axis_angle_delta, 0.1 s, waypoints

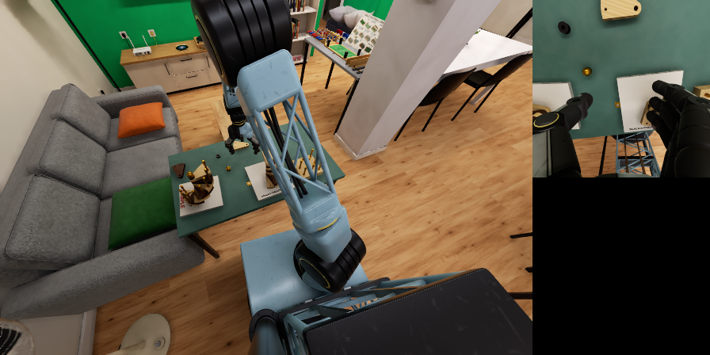R 673 135 939, 3 -2 -100, -4 -100 2, 98, tips 0 -61 176, 30 60 178, 0 60 178, -30 60 178. Base. Camera 9 185 1638, 54 -14 -83, -25 -97 0

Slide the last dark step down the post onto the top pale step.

position: 2.3 8.5 -1.7; rotation: 0.15 0.03 0.99 4.4; gripper: 9.9; thumb: 0.0 -0.1 0.0; index: 0.0 0.1 0.0; middle: 0.0 0.1 0.0; ring: 0.0 0.0 0.0
base: -0.1 0.0 0.0
